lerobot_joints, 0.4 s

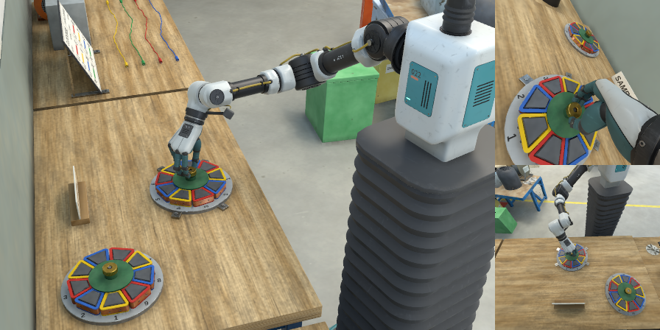R joints 3 54 88 73 -60 -33, 436 -486 69, -1 0 -100, 89 45 -1, 28, tips 14 25 124, 24 68 125, 6 68 125, -10 41 58, -21 40 52. Torso joints 444. Base. Camera 1058 851 1093, -43 -70 -57, -85 52 0
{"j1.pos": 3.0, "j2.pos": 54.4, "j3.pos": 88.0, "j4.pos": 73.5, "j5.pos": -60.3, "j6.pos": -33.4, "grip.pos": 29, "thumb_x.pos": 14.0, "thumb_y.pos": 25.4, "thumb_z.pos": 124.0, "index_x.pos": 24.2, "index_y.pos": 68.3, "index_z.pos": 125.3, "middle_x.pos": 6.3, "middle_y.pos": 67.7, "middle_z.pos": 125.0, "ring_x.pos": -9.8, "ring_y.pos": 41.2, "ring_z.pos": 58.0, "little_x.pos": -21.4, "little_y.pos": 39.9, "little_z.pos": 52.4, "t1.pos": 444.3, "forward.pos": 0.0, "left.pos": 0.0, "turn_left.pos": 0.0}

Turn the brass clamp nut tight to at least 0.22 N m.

{"j1.pos": -5.5, "j2.pos": 50.7, "j3.pos": 98.9, "j4.pos": 40.4, "j5.pos": -54.3, "j6.pos": 16.3, "grip.pos": 13, "thumb_x.pos": 16.7, "thumb_y.pos": 45.4, "thumb_z.pos": 118.3, "index_x.pos": 22.0, "index_y.pos": 58.6, "index_z.pos": 122.2, "middle_x.pos": 6.0, "middle_y.pos": 57.7, "middle_z.pos": 121.4, "ring_x.pos": -9.8, "ring_y.pos": 42.1, "ring_z.pos": 56.2, "little_x.pos": -21.1, "little_y.pos": 39.9, "little_z.pos": 52.4, "t1.pos": 444.3, "forward.pos": -0.1, "left.pos": 0.0, "turn_left.pos": 0.0}
